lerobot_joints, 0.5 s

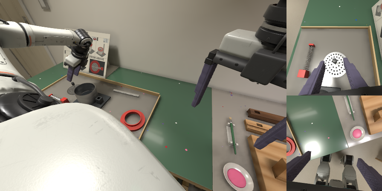R joints 118 0 -86 83 -62 97 -95, 366 72 277, 0 0 -100, 0 -100 0, 128. L joints 39 109 -60 87 -107 86 -65, 178 770 115, -35 44 -82, 78 62 0, 50. Torso joints 298. Base. Camera 123 64 493, 47 57 -67, 77 -64 0
{"right_j1.pos": 118.1, "right_j2.pos": 0.2, "right_j3.pos": -86.0, "right_j4.pos": 82.6, "right_j5.pos": -62.4, "right_j6.pos": 97.0, "right_j7.pos": -94.9, "right_grip.pos": 100, "left_j1.pos": 39.4, "left_j2.pos": 108.8, "left_j3.pos": -59.8, "left_j4.pos": 87.3, "left_j5.pos": -106.5, "left_j6.pos": 85.7, "left_j7.pos": -64.9, "left_grip.pos": 39, "t1.pos": 298.3, "forward.pos": 0.0, "left.pos": 0.0, "turn_left.pos": 0.0}

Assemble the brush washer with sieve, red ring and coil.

{"right_j1.pos": 118.1, "right_j2.pos": 0.2, "right_j3.pos": -86.0, "right_j4.pos": 82.6, "right_j5.pos": -62.4, "right_j6.pos": 97.0, "right_j7.pos": -94.9, "right_grip.pos": 100, "left_j1.pos": 37.7, "left_j2.pos": 107.0, "left_j3.pos": -65.1, "left_j4.pos": 84.5, "left_j5.pos": -106.4, "left_j6.pos": 78.7, "left_j7.pos": -63.9, "left_grip.pos": 39, "t1.pos": 298.3, "forward.pos": -0.2, "left.pos": 0.0, "turn_left.pos": 0.0}
